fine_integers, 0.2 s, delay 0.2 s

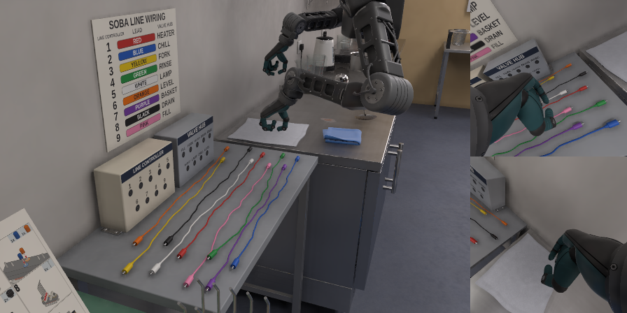R 335 -258 264, -21 1 -98, 98 0 -21, 4, tips 17 33 106, 18 61 108, 6 43 74, -10 40 66. L 280 141 152, -13 -14 -98, -99 7 12, 5, tips 17 -33 106, 18 -61 108, 6 -43 74, -10 -40 66. Base. Camera 83 1600 672, 21 -90 -39, -97 -23 0
33476,-25774,26434,-21054,-21076,2146,448,1729,3288,10624,1795,6139,10754,616,4334,7413,-1024,4045,6619,27953,14105,15189,20214,-21485,257,472,1729,-3261,10635,1813,-6128,10756,622,-4336,7438,-978,-4007,6612,0,0,0

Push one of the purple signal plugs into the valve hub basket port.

33490,-25799,26447,-21061,-21080,2147,470,1743,3241,10666,1736,6099,10798,609,4378,7420,-976,4043,6628,25298,13318,6184,19440,-21668,2414,521,1742,-3169,10672,1771,-6096,10746,613,-4368,7414,-980,-4052,6618,-1,-2,2
